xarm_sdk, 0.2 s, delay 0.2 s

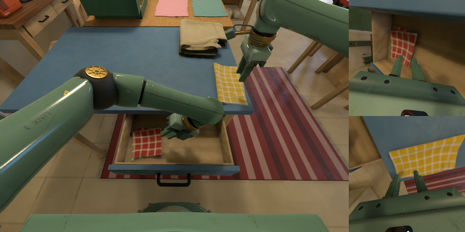R 596 -250 891, 0 1 -100, 100 -6 0, 36. L 419 29 743, 0 63 -78, 0 -78 -63, 24. Base. Head 0 57. Camera 193 -1 1230, 54 0 -84, 0 -100 0
right.set_servo_cartesian([595.6, -250.0, 890.6, -179.7, -0.3, 86.6])
right.set_gripper_position(278)
left.set_servo_cartesian([418.7, 28.8, 743.4, -141.1, 0.0, -0.3])
left.set_gripper_position(185)
base.move(0.0, 0.0, 0.0)
head.move(-0.1, 57.2)

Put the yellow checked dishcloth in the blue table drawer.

right.set_servo_cartesian([625.5, -251.2, 870.6, -180.1, -0.3, 87.2])
right.set_gripper_position(385)
left.set_servo_cartesian([416.8, 63.0, 793.3, -152.0, 0.3, 0.1])
base.move(0.2, -0.1, 0.0)
